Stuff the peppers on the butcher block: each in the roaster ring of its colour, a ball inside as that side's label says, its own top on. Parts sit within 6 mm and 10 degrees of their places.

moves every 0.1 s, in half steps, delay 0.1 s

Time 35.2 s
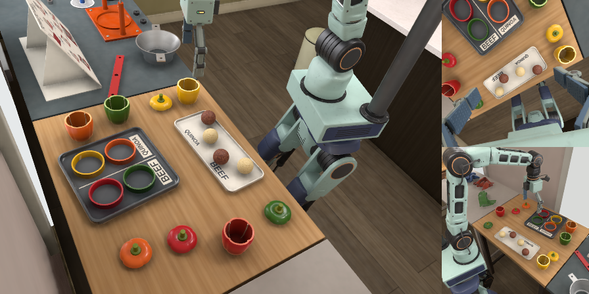C547 R497634453500600500476500597138e580547476

hold
B504497500
B512491500
B521484500
B525481500
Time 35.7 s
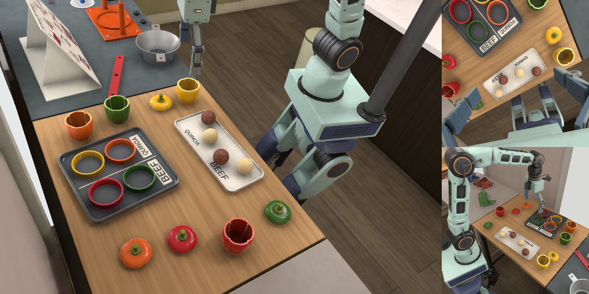C547 R494634454499600500476500597138e578547477

B520484499
hold
hold
hold
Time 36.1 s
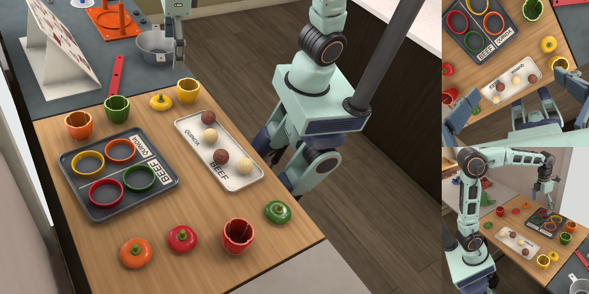C547 R485634459500600499476501597138e568547482

hold
hold
hold
hold
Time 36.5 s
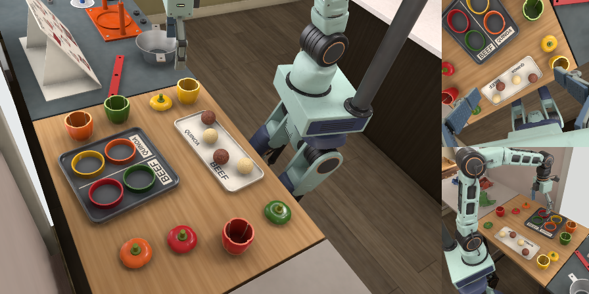C547 R486634458500600500476500597138e569547481

R501512514500500500462
R505528529500502502500
R509544548499504504500
R513556561499504506500
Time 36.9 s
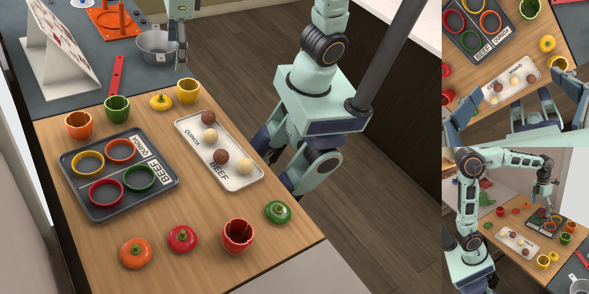C547 R486638463499600499477500597124e569547482

R514564570499504506500
R513568572499504506500
R515570574499504506500
R515570574501506506500
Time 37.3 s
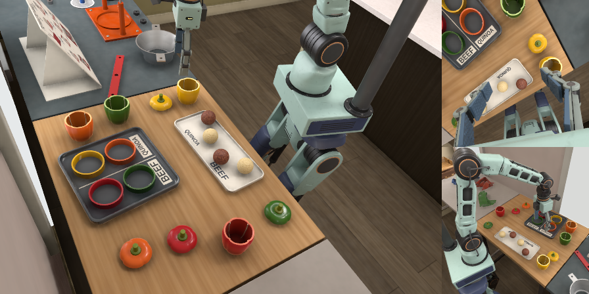C547 R489653478495600498480501598100e572546486

R515570574501506504500
R515572574499504504500
R513574572499504506500
R514574570501506506500
